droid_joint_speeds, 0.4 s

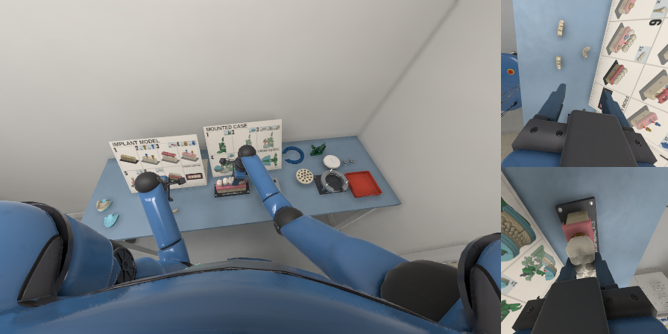R joints -30 30 66 17 -90 110, 530 117 954, -6 31 -95, -98 -18 0, 36. L joints 29 -4 123 0 -99 72, 417 401 1014, 30 16 -94, 93 17 33, 69. Torso joints 803. Base. Camera 101 5 1717, 56 4 -83, 6 -100 0

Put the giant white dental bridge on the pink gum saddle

[0.00, 0.00, -0.07, 0.00, 0.06, -0.02, 1.00, 0.00, 0.00, 0.00, 0.00, 0.00, 0.00, 0.27, 0.000, 0.000, 0.000, 0.000]
